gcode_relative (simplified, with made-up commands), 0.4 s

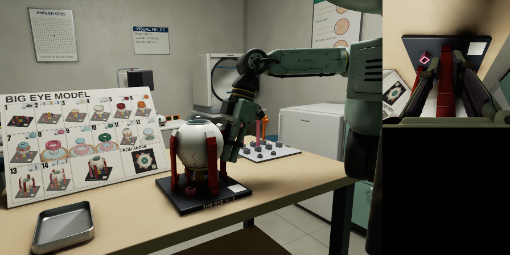R 512 169 83, -5 33 -94, -99 -17 -1, 21. Base. Camera -59 412 282, 95 -25 -20, -26 -96 -4

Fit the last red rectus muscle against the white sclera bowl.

G91 G1 X0.0 Y0.0 Z0.0 A-0.4 B0.2 C0.0 S36.1
